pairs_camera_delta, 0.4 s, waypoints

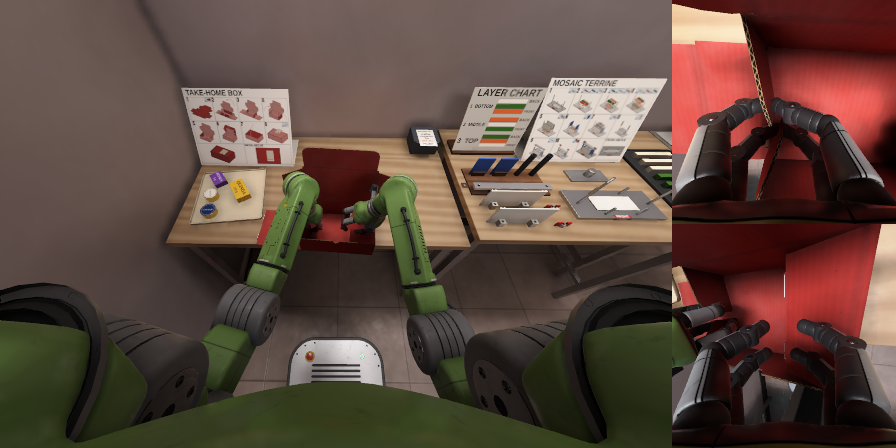R 57 4 742, -35 30 89, 93 25 28, 29, tips 19 -23 146, 18 22 147, -18 15 144, -18 -23 147. L -89 5 808, 0 37 93, 100 6 -3, 0, tips 18 -8 140, 18 -21 143, -18 -12 146, -18 1 145. Base. Head 0 57. Camera 717, 0 -54 -84

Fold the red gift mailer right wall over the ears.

R: position x=+23 y=-30 z=-33 rotation rx=+1.9 ry=+1.8 rz=-0.3 grip=+1 thumb thumb_x=+0 thumb_y=+0 thumb_z=+0 index index_x=+0 index_y=+0 index_z=+0 middle middle_x=+0 middle_y=+7 middle_z=+2 ring ring_x=+0 ring_y=-1 ring_z=-1 | L: position x=+0 y=+5 z=+6 rotation rx=-0.7 ry=+0.2 rz=-0.3 thumb thumb_x=+0 thumb_y=-12 thumb_z=-8 index index_x=+0 index_y=+23 index_z=-9 middle middle_x=+0 middle_y=+36 middle_z=-22 ring ring_x=+0 ring_y=-33 ring_z=-23 | base forward=+0 left=+0 turn_left=+0.0
